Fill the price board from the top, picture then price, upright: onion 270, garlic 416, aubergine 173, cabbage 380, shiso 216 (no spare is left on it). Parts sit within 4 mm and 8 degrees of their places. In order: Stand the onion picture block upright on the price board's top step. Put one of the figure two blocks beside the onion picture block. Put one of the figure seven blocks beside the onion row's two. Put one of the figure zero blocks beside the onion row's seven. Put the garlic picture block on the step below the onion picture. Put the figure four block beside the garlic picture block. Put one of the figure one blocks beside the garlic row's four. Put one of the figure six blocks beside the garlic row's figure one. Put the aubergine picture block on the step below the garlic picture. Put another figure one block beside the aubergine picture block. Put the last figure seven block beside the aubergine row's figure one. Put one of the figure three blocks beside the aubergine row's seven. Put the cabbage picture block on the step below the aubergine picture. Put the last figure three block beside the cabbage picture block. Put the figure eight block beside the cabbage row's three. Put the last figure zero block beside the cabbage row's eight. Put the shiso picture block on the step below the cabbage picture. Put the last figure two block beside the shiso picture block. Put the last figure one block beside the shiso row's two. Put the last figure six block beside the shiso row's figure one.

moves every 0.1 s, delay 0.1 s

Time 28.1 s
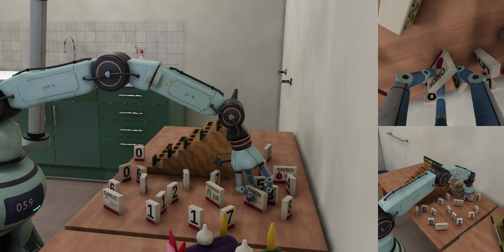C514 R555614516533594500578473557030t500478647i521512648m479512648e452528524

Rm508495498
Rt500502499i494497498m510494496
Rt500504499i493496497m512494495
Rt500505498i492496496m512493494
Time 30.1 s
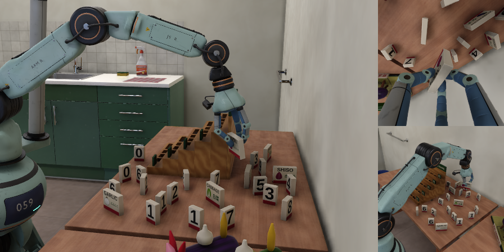C514 R536568520526596488596475511016t500479647i511507646m489508646e434493529

R477455506500518501500
R478457505500517501500
R480459505500516500500
R483465504500514500500
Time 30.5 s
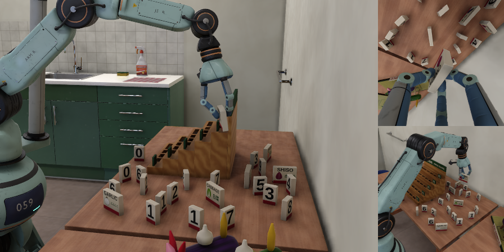C514 R526549522523596482596475486016t500479647i511507646m489508646e425484532

R488474503500511500500
R493484502500507500500
R496492501
hold
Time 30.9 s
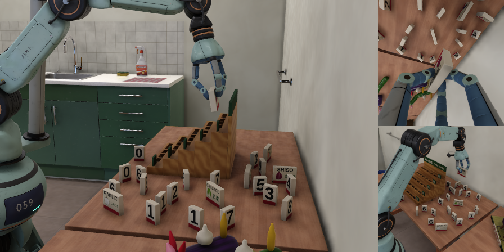C514 R522541523521596480593474475016t500479647i511507646m489508646e422481532

R500500500
hold
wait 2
B500501500
B499504502
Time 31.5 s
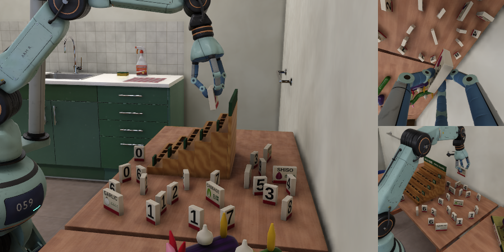C514 R522541523521596480593475475016t500479647i511507646m489508646e422481533

B499508504
B498512506
B498516507
B497519509
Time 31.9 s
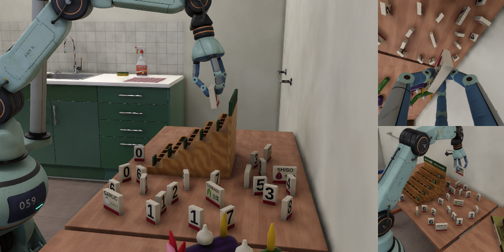C514 R523541530521596480594475477016t500479647i511507646m489508646e424481538

B496523511
B495526512
B495530513
B495531515
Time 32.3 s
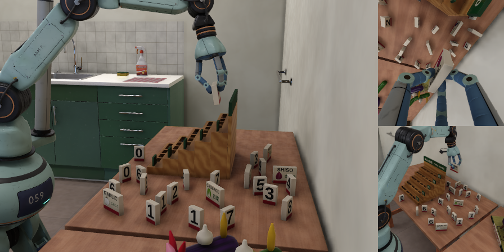C514 R527541549522596481595475480016t500479647i511507646m489508646e426481551

B495534516
B494535516
B494537517
B493538518
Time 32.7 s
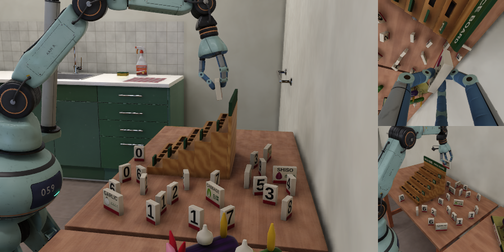C514 R529541569523596482595475485016t500479647i511507646m489508646e429481569

B493539518
B494538518
B494537518
B494536517
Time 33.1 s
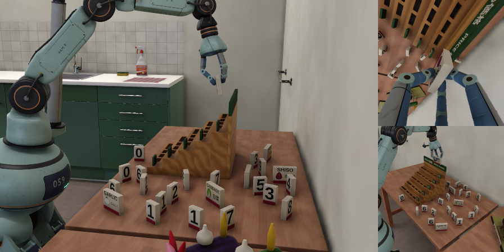C514 R532541595523596483596475490016t500479647i511507646m489508646e432481588

B494535516
B494534516
B495532515
B495529514
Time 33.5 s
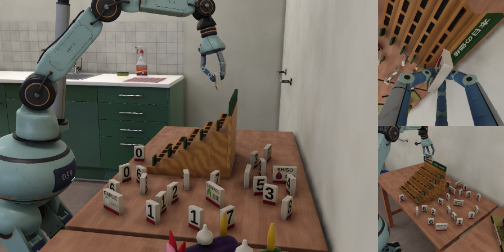C514 R532541617524596484597475495016t500479647i511507646m489508646e433481606

B496526512
B496523511
B497520509
B497516507
